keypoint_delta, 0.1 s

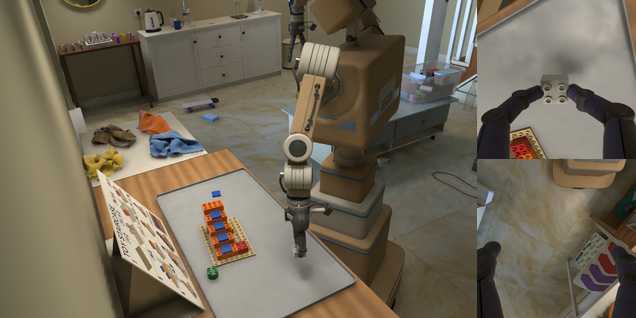R 230 462 1718, 0 100 0, -58 0 -81, 126, tips 0 -74 146, 0 74 147. L 107 737 775, 1 100 -1, 4 -1 -100, 25, tips 0 19 145, 0 -22 146. Base. Camera 814, -4 50 87, 100 8 0

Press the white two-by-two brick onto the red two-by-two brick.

R501500500499500500499500500t500500500i500500500 L445495525500501517495500487t500474487i500540479 B500500500
